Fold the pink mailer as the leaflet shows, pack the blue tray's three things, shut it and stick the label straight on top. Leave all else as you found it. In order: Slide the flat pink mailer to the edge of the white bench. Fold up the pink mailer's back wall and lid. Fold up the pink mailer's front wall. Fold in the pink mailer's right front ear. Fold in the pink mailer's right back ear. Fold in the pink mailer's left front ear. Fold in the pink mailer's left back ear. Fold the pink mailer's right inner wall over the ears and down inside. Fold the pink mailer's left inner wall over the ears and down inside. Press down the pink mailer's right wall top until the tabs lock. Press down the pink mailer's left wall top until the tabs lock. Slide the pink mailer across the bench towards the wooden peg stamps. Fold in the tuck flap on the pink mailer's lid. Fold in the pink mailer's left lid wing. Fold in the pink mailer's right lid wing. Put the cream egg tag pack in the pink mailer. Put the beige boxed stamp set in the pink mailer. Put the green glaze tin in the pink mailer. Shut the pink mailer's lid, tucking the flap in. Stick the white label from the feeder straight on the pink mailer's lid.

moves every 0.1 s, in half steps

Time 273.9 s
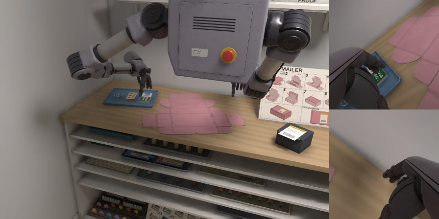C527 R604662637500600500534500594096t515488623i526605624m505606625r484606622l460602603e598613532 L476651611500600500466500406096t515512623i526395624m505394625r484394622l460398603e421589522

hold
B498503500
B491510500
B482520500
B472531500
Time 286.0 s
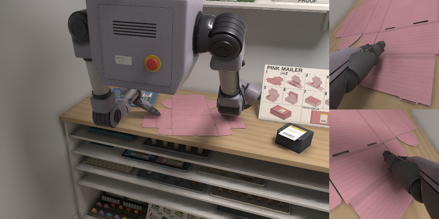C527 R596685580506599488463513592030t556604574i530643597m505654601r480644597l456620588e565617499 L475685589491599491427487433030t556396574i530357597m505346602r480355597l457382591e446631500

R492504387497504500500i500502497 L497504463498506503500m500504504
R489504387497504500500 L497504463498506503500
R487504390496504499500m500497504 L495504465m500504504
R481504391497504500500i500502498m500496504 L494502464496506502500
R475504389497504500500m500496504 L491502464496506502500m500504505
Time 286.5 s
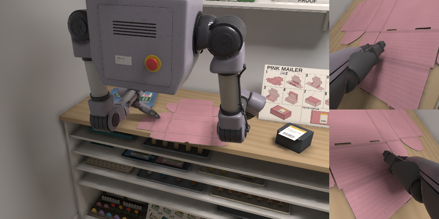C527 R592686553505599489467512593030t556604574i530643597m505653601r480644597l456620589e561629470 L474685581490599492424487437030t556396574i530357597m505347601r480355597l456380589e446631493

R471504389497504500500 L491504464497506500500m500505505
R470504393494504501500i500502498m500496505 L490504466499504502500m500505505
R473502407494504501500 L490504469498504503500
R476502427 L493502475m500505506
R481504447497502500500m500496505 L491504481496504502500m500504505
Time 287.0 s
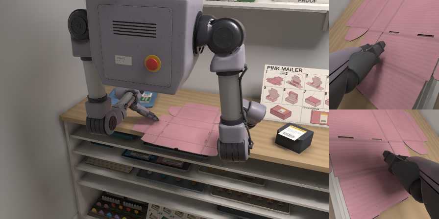C527 R586685531505599488470513594031t556604574i530645596m505654601r480644597l456620589e557630445 L473685574490599492422487439030t556396574i530357597m505346601r480355597l456380588e444631486

R489504470 L494502488m500505506
R493502485
R497502493m500496505
Rm500496504 L498504496
Rm500496505
R497502490m500495505 L497504490
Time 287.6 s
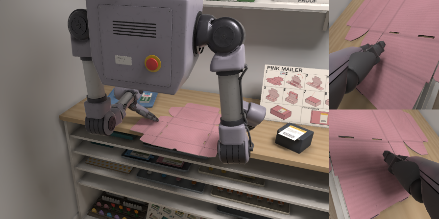C527 R585686529504599488470512595031t556604574i530645596m505654601r480644597l456620588e557630441 L472685573490599492422487439030t556396574i530357597m505347602r480355597l456380588e443631485

R495500487 L495500487
R493484485m500494506 L495484487
R492468487m500496504 L496468495m500504504
R478472482502496501500m500499501 L498470516501506498500m500501502
R458488473508494503500m500503497 L499482536502512494500m500497497
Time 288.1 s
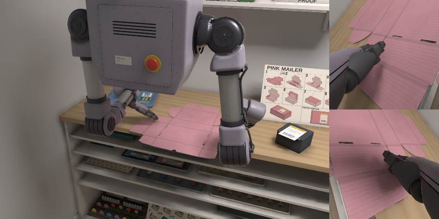C527 R583681526504599488469512594029t556604574i530645596m505649606r480644597l456620588e556629437 L472681573490599492421487441028t556396574i530357597m505350606r480355597l456380588e443631485

R429504455514490508500m500504496 L495494555504518491500m500496496
R410506441520486509500 L494496574506522485500m500497496
R403506433522486511500 L495496587508526481500
R406508436520486509500 L495498590508528481500
R411516439520486509500 L495502594509530480500
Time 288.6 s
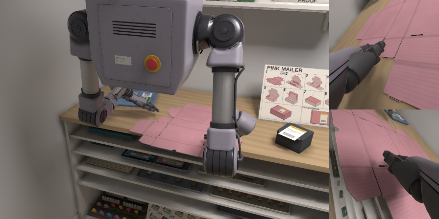C527 R561682513498600505459495591031t556604574i530645596m505653602r480644597l456620588e540623418 L471680591501600498409500458029t556396574i530357597m505348605r480355597l456380588e432630506

R412524440520486509500 L494506601509530480500
R419534448516488509500 L491510599509530480500
R434540455514490508500 L496514595509530480500
R461540475 L508518572506522485500
R485538487503498502500 L520522544504516491500
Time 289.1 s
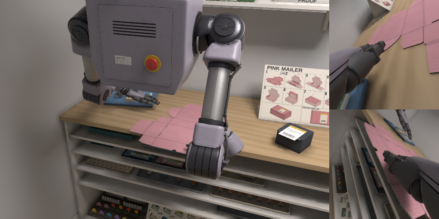C527 R542690501491598518451480585031t556604574i530645596m505653602r480644597l456620588e528616407 L471682615518598503403518483029t556396574i530357597m505348605r480355597l456380588e431620535

R500536497 L528528520502512497500
R501534498 L526528511501510498500
R502532501499500502500m500499500 L520522507
R500528503m500499501r500499502l500499500 L510512503500502500500l500501500
R500518503m500499501r500499502 L506506499
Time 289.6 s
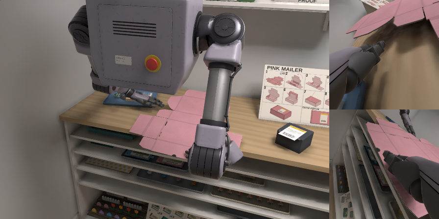C527 R542698501490598518451479585031t556604574i530645596m505654601r480646596l456620588e531618410 L477688618521598502403521490029t556396574i530357597m505348605r480355597l456380588e438614545

hold
R500502500l499504495 Ll499496495
hold
Rr500499501 L504502498l499496495
L530508489501502496500
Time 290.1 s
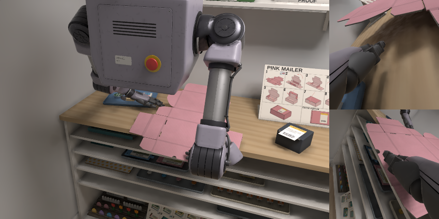C527 R542699501490598518451479585031t556604574i530645596m505653602r480646597l456620589e531618410 L477688618521598502403521490029t556396574i530357597m505348605r480355597l456380588e439614545

L560514481500502493500
Rr500498502 L576516476501502491500
L581514476501504491500
Rr500497503 L585512474501504491500
L590508473501504491500
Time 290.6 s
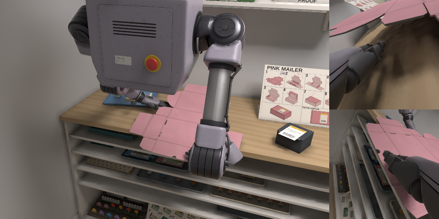C527 R542699501490598518451479585031t556604574i530645596m505653602r480645596l456620588e531618410 L496692613528596502404528493029t556396574i530357597m505348605r480355597l456380589e448615543

Rr500497503 L591508471500504493500
Rr500498503 L583506473500504493500
R500496500r500497503 L560502481501504496500
R498490499r500498503 L529500491
R497474498r500499502 L508500499
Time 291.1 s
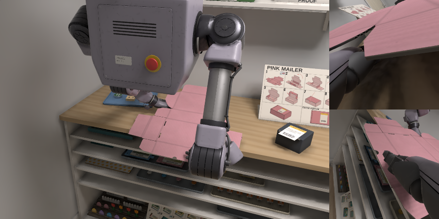C527 R542698501490598518451479585031t556604574i530645596m505653602r480644599l456620588e531617410 L513693607532595501405532496029t556396574i530357597m505348605r480355597l456380589e457614542

R498458499r500499501
R500452503r500501499
R504462512r500502497
R509474543498498499500r500503496
R516484575495496497500r500503496
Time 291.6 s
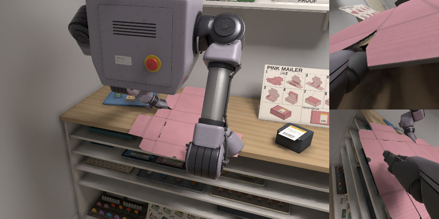C527 R543689504490598517451480585031t556604574i530645596m505653602r480642601l456620588e529617410 L514693607532595501405532496029t556396574i530357597m505348605r480355597l456380588e457614542

R520490603494496498500r500503497
R523494612492496497500
R522496601495496497500r500503496
R517500580495496497500r500502497l500499500
R509514546r500500499
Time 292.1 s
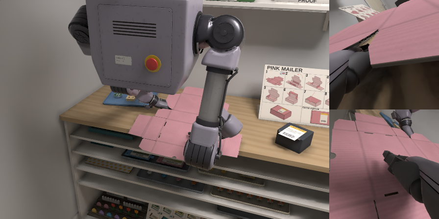C527 R548688528492599512447486584031t556604574i530645596m505653602r480646597l456620588e530628435 L513693607532595502405532496029t556396574i530357597m505348604r480355597l456380588e457614542

R504526518
R501536498498500499500r500498502l499504495
R502540494493500495500
R504538491489500492500r500498503
R503536485483502490500i500499502m500494508r500498503
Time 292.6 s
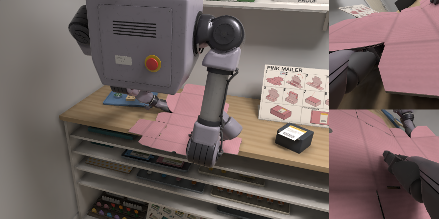C527 R550694531493599512447486584034t556604574i531646593m505658595r480648593l456620589e532629438 L514693607532595501405532496029t556396574i530357597m505348604r480355597l456380588e457613542

R503528485i500498502m500493509r500497504
R502524487486500492500m500491512
R501524488i499495506m500488515r501493508l500501497
Ri499493509m500487516r501493509
Ri499491511m500485517r501491511l500502497 L501496496500500500500
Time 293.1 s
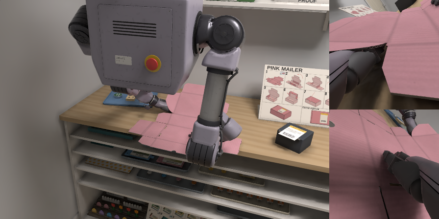C527 R550694531494599512447487584036t556604574i531648590m505660592r479649591l456621587e532629438 L514693607532595501405532496029t556396574i530357597m505348604r480355597l456380588e457613542

Ri499490512m500485518r501490512l500502496 L499478484501504496500
Ri499490512m500485518r501491510l500502496 L501458471500508493500
Ri499490511m500484518r501491511l500499500 L507452463500512497500t501500500
Ri499489512m500484518r501490511 L515458464500516503500
Ri499491510m500485517r501490511 L517472463500522507500t499499500
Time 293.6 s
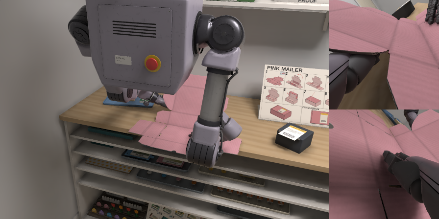C527 R550694531494599513447486583034t556604574i531646593m505658596r480647594l456619589e532629437 L515684601535594499406535504029t556396574i530357597m505348604r480355597l456380588e456620533

Rm500484517r501490511l499503496 L512488459501526513500t499500500l500501500
Ri499491510m500483518r501489512l499504495 L507498456501526516500
Rm500482518 L501504454502524518500
Ri499490510m500481519r501489512 L497510459503520520500l499496495
R503528482479502492500i499490511m500480519 L494514464506516516500
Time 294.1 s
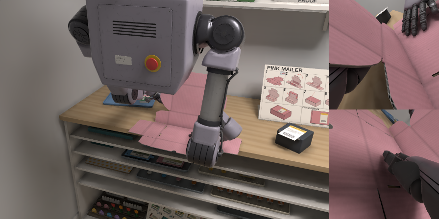C527 R550693532494599514446485583032t556604574i531645595m505657598r480646596l456620588e532629437 L516683591521598494405522524027t550395575i530357597m505348604r480355597l457382591e461620529

Rm500479520r501490510 L487512459503510510500t505501500
Ri499490511m500479520 L481512447m500498498
Ri499489511m500479520l500499501 L479514443t508503500
Rm500478520r501489510 L480520445502502501500t507502500m500498497
Rm500477521l499502497 L484524454t510503499m500498497
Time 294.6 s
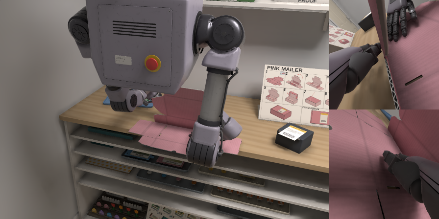C527 R549693532493599514446485583031t556604574i530643597m505656599r480644598l457618590e532629437 L512686581517598495406518528028t549394574i530357597m505346602r480355597l456380588e460625518

L488526462t510504499m500499499
Rm500476521 L493520475t512504499m500501500
Rr501490510 L496510488t512505500
Rr501490510 L504498505t511504500m500501501
Rm500476521 L509486521t512505500
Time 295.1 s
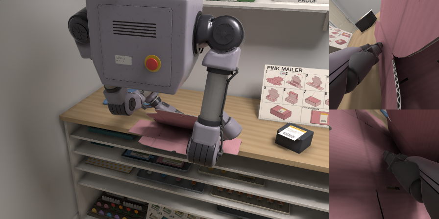C527 R549693532493599514446484583031t556604574i530643597m505655600r480644598l456620589e532629437 L511688578517598494406518528028t552395574i530357597m505347602r480355597l456380588e460626515

Rm500475521r501491509 L516482543
L521488557501500498500t509504500
Rm500474521 L516498558501492496500t507503500
Rm500474522 L507508549500484490500t504502500
Rr501492508 L489518544498478486500t503501500
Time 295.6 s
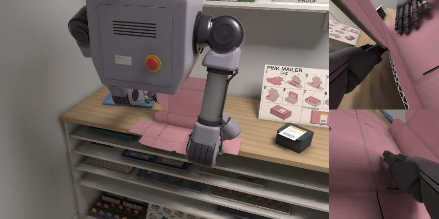C527 R549693532493599514446484583030t556604574i530642598m505654601r480643599l456620589e532629437 L515685591520598495405520523034t565400574i530357597m505347602r480355597l456380588e461621528

Ri499491509 L468524548498474486500t501500500
Rm500473522 L437522551499478492500t497498500
L411514550501484496500t491496500
Ri499491509r501493507 L397504545500490500500t491496500
L396498536500494503500t493497500
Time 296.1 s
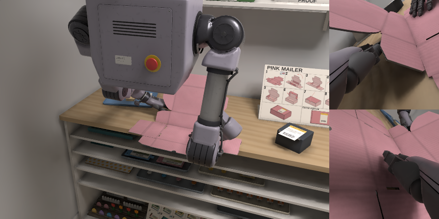C527 R549693532493599514447484583030t556604574i530643597m505655600r480644599l456620588e532629437 L498689604527596498404527507030t558397574i530357597m505347602r480355597l456380588e448619537

Ri499492509m500472522 L400490530501496506500l500501500
Rm500472523 L398488526501498506500
L394480518501504506500
Ri499492508m500471523 L391474509500512507500l499496495
Ri499493507r501494506 L401476491501520508500
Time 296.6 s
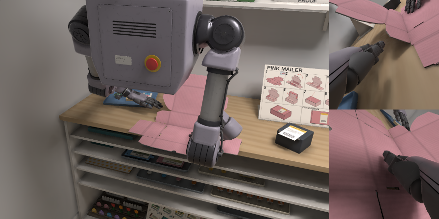C527 R549693532493599514446484583030t556604574i530643598m505654601r480644599l456620588e532629437 L471685611522598498403522509029t555396574i530357597m505347602r480355597l457382591e433616542

L419482469500526507500
Ri499493507 L437494433500534507500
L450502408500536507500
L467510398502530504500
Rr501495506 L487514405504522501500
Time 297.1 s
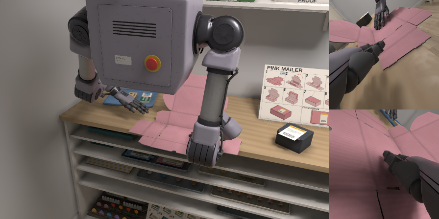C527 R549693532493599514447484583030t556604574i530643597m505654601r480644598l456620588e532629437 L455682595515599496408516535029t555396574i530357597m505347602r480355597l456380588e420620532

Rr501495505 L525524410510514497500
Ri499493507 L563532417515508493500
L589526430512504494500
Rm500470523 L595514449
L602506460
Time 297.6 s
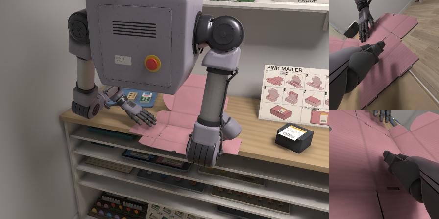C527 R549693532493599514447484583030t556604574i530643597m505655600r480644598l456620588e532629437 L469688577518598503411515543029t555396574i530357597m505347602r480355597l456380588e425628512

Ri499493507r501496505l500499500 L605506459
L603504458
Ri499493506 L590504463
Rr501496504l499504495 L566506473
L544512480
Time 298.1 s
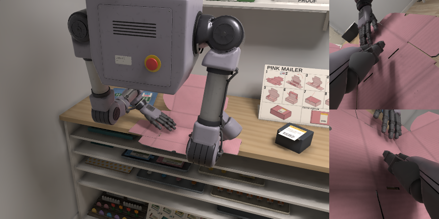C527 R549693532493599514447485583030t556604574i530643597m505655600r480644598l457618591e532629437 L493689569518598503411515543029t555396574i530357597m505347602r480355597l456380588e446631504

Ri499492508 L520524489
R503530478m500471524 L503536495500500503500
R499510477483502493500 L494536498503500507500
R495488472490502497500i499492508 L490530500505500511500m500501501
R494476457494502501500m500473521 L492524497506500512500i500502503r500501501
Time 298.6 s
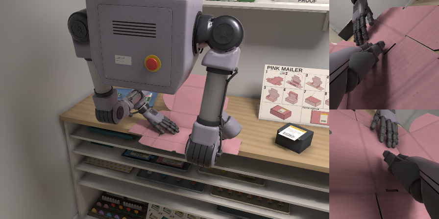C527 R549691531493599514447484583024t556604574i529636603m505648608r480641601l456620589e531628435 L495694569517598504411514544034t555396574i531352590m505341595r480354595l456380588e448630505

R496474443498502503500i500501499r500503497 Li499506508m500504505r500501502
R501482420499502502500i501506495m500486508r500504496 Lm500505507r500502502
R506490401500502500500i501506494m500497502 Li499509511m500506509r500503503
R505494386500502500500i501505495m500503498 Li499510512m500508510r500504505
R498496378503500502500i500503497m500515490 Li499510512m500510513r501504506
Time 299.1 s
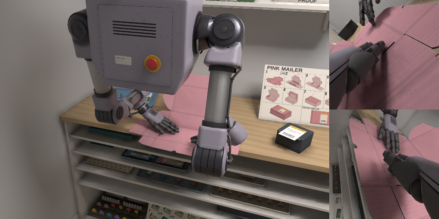C527 R549686511491598516449481584017t556603574i530641599m505630621r480644598l456620588e535621414 L494694569518598504411514544035t555396574i531352590m505340594r480353594l456380588e448630505

R482504384504498505500m500520484 Li499511513m500513515r501504506
R465512390508498506500m500517486 Li499511514m500512513
R450526401511496508500m500511489 Li498512514m500513514r500502503
R445542407513494509500 L493520495i499511512r500503504
R452568436516494512500m500503497 Li498513513
